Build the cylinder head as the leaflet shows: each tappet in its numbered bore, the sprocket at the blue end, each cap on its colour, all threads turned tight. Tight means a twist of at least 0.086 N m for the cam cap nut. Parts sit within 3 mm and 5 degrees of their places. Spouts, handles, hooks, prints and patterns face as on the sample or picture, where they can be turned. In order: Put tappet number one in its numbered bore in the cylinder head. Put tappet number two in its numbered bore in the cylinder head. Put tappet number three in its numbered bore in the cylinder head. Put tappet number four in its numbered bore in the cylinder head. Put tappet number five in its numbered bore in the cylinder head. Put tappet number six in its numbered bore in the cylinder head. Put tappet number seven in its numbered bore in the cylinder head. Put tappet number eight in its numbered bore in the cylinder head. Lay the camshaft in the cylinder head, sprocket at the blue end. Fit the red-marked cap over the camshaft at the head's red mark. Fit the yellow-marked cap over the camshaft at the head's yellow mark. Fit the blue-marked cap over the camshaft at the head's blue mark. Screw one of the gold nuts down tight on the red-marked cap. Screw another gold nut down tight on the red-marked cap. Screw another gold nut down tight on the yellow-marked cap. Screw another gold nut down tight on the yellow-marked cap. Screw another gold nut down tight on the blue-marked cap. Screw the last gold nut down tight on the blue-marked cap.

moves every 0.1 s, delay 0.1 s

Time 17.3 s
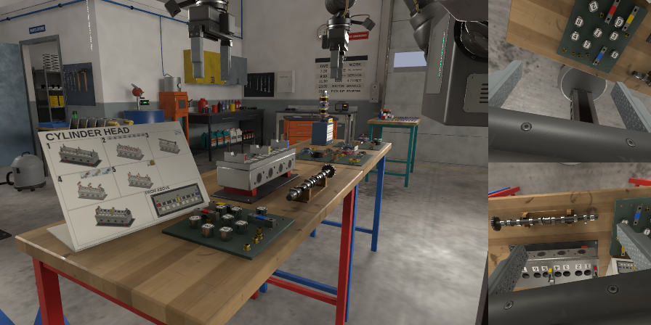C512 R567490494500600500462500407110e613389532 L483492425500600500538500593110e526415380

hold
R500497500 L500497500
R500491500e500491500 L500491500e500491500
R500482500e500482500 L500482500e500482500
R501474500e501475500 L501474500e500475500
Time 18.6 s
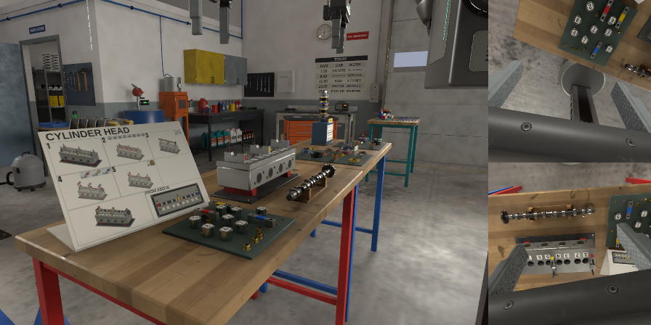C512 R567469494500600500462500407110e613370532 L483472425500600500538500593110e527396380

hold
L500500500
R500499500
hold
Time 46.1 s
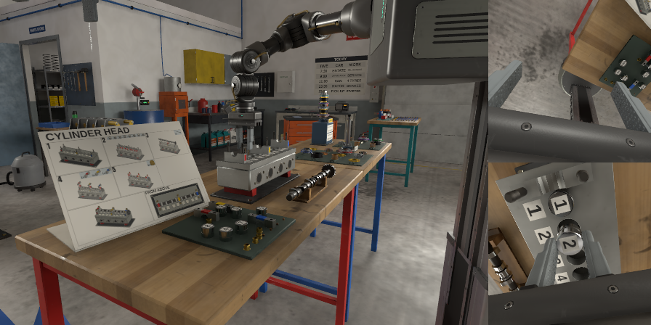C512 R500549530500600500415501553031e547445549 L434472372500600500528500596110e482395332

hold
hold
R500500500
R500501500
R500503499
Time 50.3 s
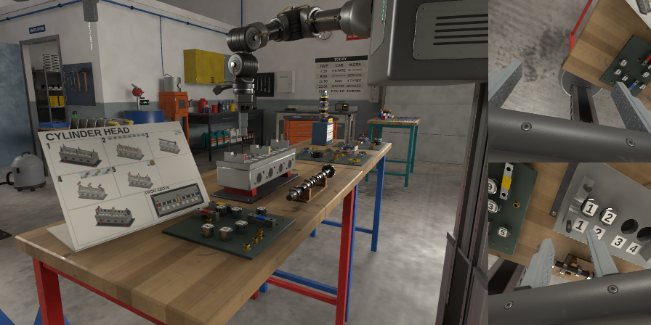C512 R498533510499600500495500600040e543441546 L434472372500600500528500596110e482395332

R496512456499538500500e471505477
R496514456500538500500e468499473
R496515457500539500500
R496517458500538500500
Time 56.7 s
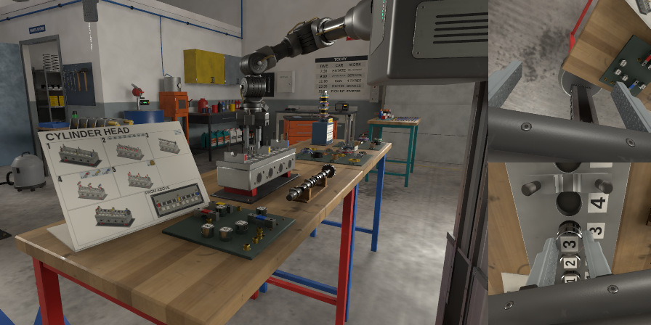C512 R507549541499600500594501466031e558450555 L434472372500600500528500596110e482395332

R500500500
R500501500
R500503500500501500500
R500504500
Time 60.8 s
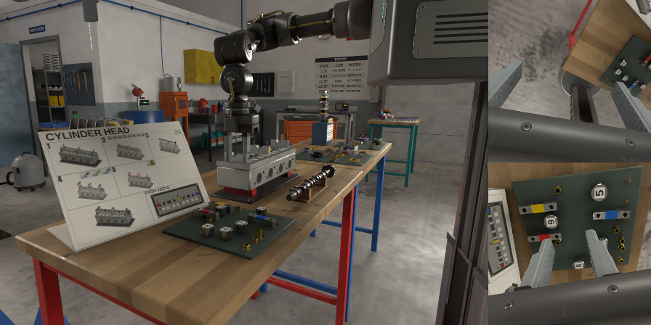C512 R494547464500600500591500458040e514454516 L434472372500600500528500596110e482395332

R491526445500502501500
R492530447
R492534452
R494539457500501500500
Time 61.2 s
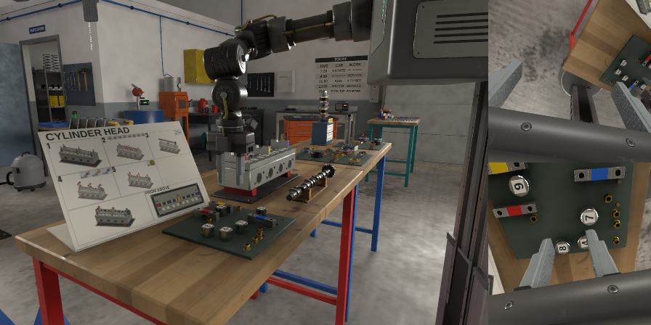C512 R490557443500600500590500456040e506463496 L434472372500600500528500596110e482395332

R495539469
R497535481500502500500
R498525492
R500513498e501506495
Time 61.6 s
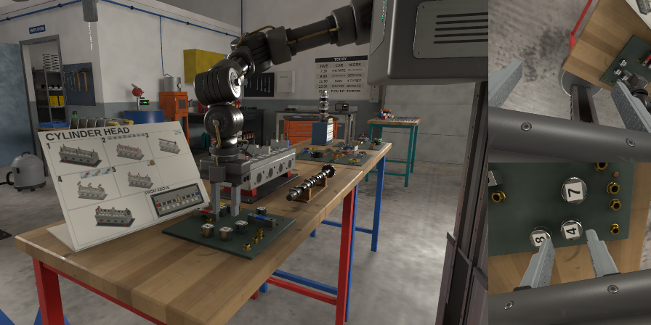C512 R488572429500600500589500455040e505474481 L434472372500600500528500596110e482395332

hold
hold
hold
R500506501
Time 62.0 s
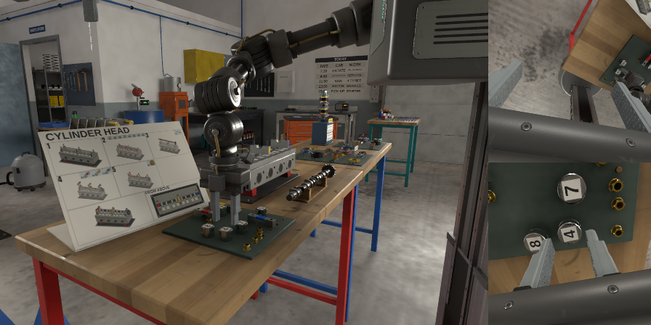C512 R488575429500600500589500454040e505476479 L434472372500600500528500596110e482395332

R500512501
R501515501
R500512500
R500508500
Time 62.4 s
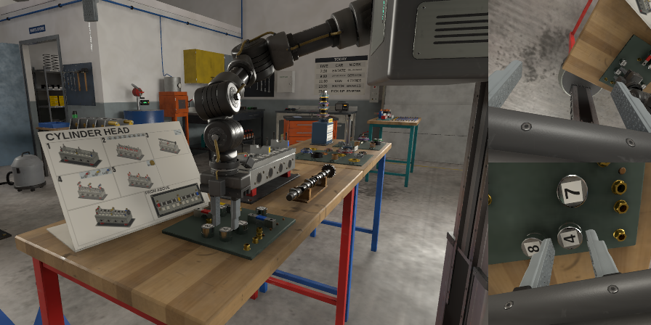C512 R488579429500600500589500454040e506478478 L434472372500600500528500596110e482395332

R501506500
R500503500
hold
hold
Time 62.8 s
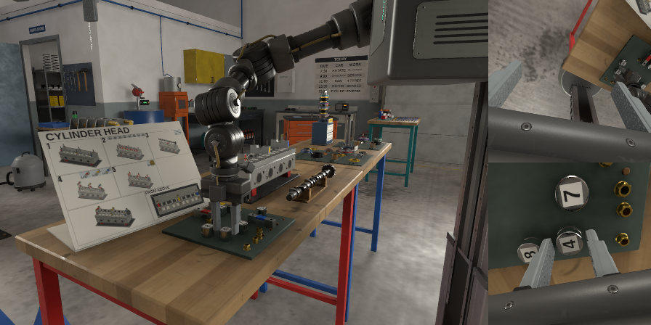C512 R488581429500600500589500454040e506480478 L434472372500600500528500596110e482395332

hold
R500500500500499500460
hold
hold
hold
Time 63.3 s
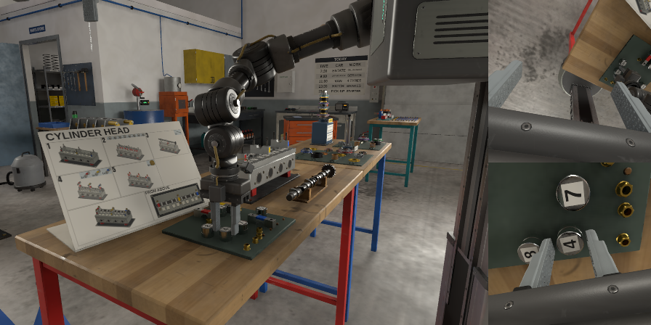C512 R488581429500600500589500455040e506480478 L434472372500600500528500596110e482395332

hold
hold
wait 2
R501493501
R501481501
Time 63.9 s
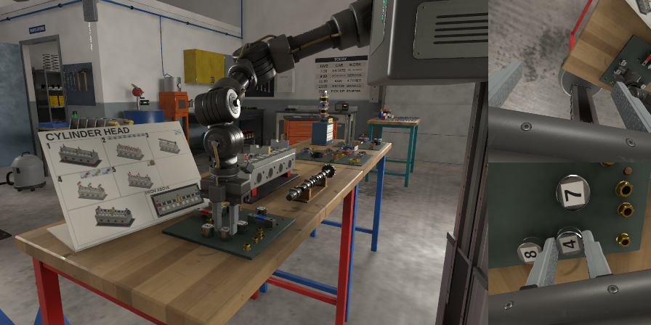C512 R488581429500600500589500455031e506480478 L434472372500600500528500596110e482395332

R501466506500501501500
R503454514500501500500
R505450526500501500500e497463533
R507451537e501462541
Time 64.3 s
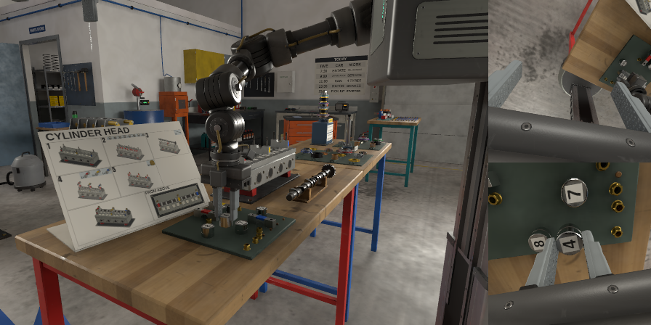C512 R488570431499600500589501454031e505473483 L434472372500600500528500596110e482395332

R509457545500501499500e507466548
R510462550500501499500e511463549
R510467552e514460547
R511470555e518463548
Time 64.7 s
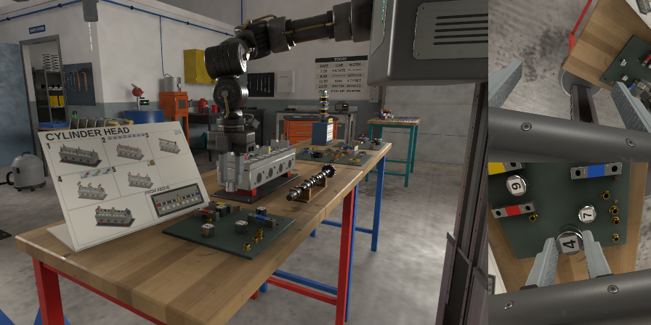C512 R491554447499600500588500453031e507460500 L434472372500600500528500596110e482395332

R512474555500501499500e525473550
R511476557e530479551
R511480557500501500500e533480549
R511480559
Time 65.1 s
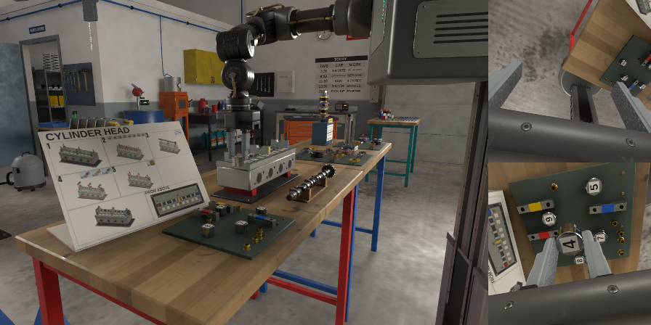C512 R496543468500600499588500452031e516448519 L434472372500600500528500596110e482395332

R511481558501501500500
R511482558
R511483559500501500500
R511484559500501500500
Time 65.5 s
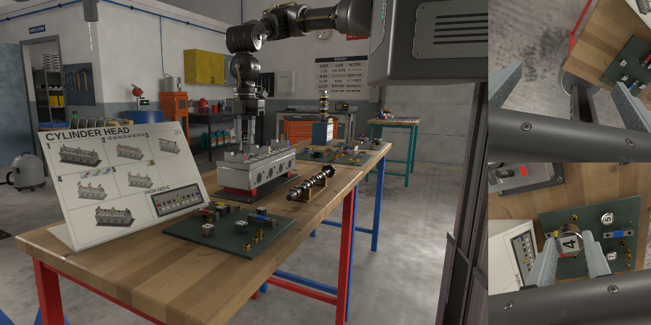C512 R500536490499600500587500451031e530441536 L434472372500600500528500596110e482395332

R511487560e544491531
R512489560501501500500e542493526
R512493560e540495522
R511497561500501500500
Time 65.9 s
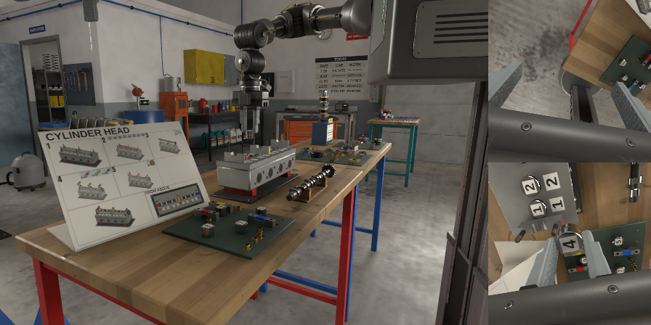C512 R504530513499600500587500451031e548438549 L434472372500600500528500596110e482395332

R511504561500501500500
R511513559
R510525551501501500500
R507536541
